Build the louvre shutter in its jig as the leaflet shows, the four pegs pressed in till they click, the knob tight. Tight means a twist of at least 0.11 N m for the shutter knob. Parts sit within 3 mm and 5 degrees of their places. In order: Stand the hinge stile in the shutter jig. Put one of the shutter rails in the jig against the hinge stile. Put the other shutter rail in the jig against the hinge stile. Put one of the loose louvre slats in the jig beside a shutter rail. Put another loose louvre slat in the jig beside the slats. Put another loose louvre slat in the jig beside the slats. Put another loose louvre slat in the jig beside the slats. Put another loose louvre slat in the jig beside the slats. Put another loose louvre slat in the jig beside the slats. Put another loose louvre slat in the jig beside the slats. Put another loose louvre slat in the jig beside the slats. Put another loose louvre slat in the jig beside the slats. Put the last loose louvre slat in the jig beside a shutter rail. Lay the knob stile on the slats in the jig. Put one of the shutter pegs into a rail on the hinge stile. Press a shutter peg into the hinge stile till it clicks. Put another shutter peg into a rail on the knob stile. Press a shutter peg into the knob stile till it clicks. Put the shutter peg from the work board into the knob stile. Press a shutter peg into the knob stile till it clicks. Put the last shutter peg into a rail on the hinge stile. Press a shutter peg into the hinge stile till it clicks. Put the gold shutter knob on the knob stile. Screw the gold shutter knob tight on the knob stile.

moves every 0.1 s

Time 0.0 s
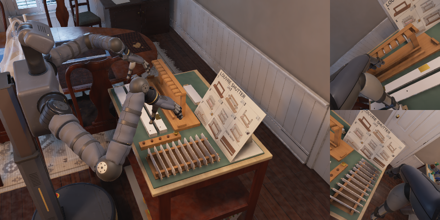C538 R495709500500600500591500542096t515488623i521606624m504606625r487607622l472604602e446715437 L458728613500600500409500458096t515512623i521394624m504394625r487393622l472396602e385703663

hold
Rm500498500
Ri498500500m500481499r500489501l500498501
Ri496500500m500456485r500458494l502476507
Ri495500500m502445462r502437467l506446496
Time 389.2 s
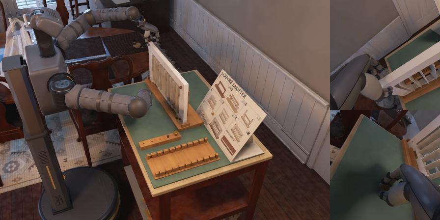C538 R461789609500600500493500600004t515537624i524556626m506556625r490541566l479539559e465706513 L474713675500600499409500460019t515477624i515429625m506457575r490460566l478461559e382684701

Ri500500499
hold
hold
hold
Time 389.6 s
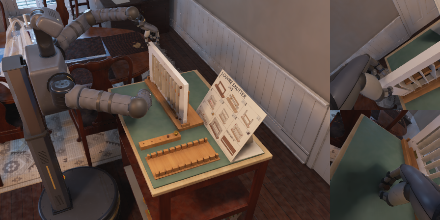C538 R461790609500600500493500600004t515537624i524556625m506556625r490541566l479539559e465706513 L474713675500600499409500460019t515477624i515429625m506457575r490460566l478461559e382684701

Ri499500500m500503499
Rm501503499
hold
Rm501503500
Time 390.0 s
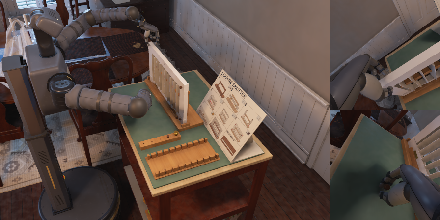C538 R461790609500600500493500600005t515537624i523556625m507559624r490541566l479539559e465706513 L474713675500600499409500460019t515477624i515429625m506457575r490460566l478461559e382684701

Rm501503500
hold
Rm501503500
hold
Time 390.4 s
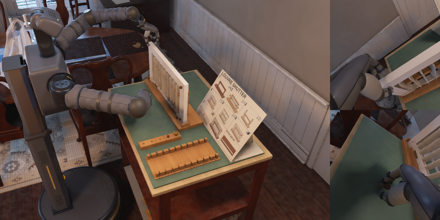C538 R461790609500600500493500600007t515537624i523556625m508562624r490541566l479539559e465706513 L474713675500600499409500460019t515477624i515429625m506457575r490460566l478461559e382684701

Rm500503500
Rm500503500
Rm499503499
Rm499503499
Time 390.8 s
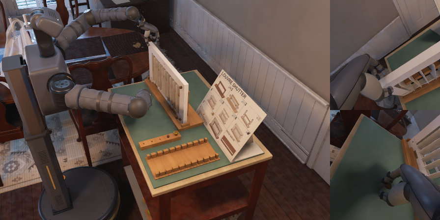C538 R461790609500600500493500600009t515537624i523556625m508566624r490541566l479539559e465706513 L474713675500600499409500460019t515477624i515429625m506457575r490460566l478461559e382684701

Rt499500500m500504500
Rm501505501
Rm501506501
Rm501504501
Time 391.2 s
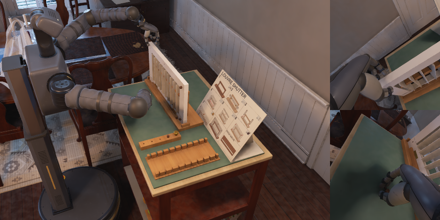C538 R461790609500600500493500600011t515537624i523556625m508572624r490541566l479539559e465706513 L474713675500600499409500460019t515477624i515429625m506457575r490460566l478461559e382684701

Rm501502501
hold
Rm500499500
hold
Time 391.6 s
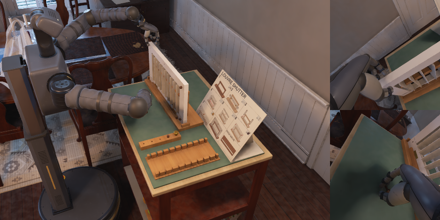C538 R461790609500600500493500600013t515537624i523556625m509574625r490541566l479539559e465706513 L474713675500600499409500460019t515477624i515429625m506457575r490460566l478461559e382684701

hold
R500497500
R500493500
R500488500m498500500
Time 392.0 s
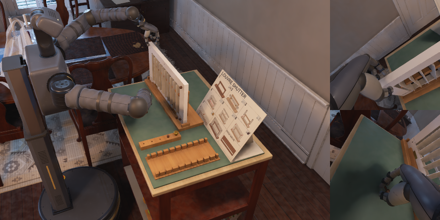C538 R461788609500600500493500600012t515537624i523556625m508573625r490541566l479539559e465705513 L474713675500600499409500460019t515477624i515429625m506457575r490460566l478461559e382684701

R500484500
R500479500m498501500
R499477500m498501500
R499484500
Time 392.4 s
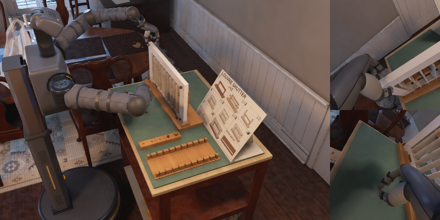C538 R461780609500600500493500600013t514537624i523556625m506574625r490541566l479539559e465701511 L474713675500600499409500460019t515477624i515429625m506457575r490460566l478461559e382684701

Rm498500500
R500499500
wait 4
R500499500
hold
